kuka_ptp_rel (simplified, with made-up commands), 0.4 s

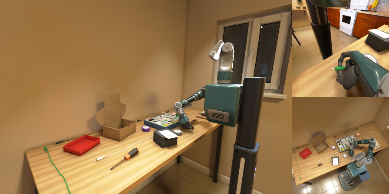R joints 84 49 -111 111 126 -76 -61, 284 -123 19, -47 -28 -84, -51 86 0, 0, tips 16 35 106, 25 56 108, 6 44 68, -9 40 60, -21 40 54. Torso joints 673. Base. Camera -202 918 453, 68 -71 -16, -72 -70 2

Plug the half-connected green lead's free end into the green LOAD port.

PTP_REL {A1 0.10, A2 0.02, A3 0.14, A4 0.05, A5 0.10, A6 -0.14, A7 0.12}
SET_index({index_x -0.3, index_y -1.9, index_z -0.7})
SET_middle({middle_x 0.0, middle_y 0.1, middle_z -2.9})
SET_ring({ring_x 0.1, ring_y 0.9, ring_z -1.6})
SET_little({little_x -0.3, little_y 0.8, little_z -1.1})
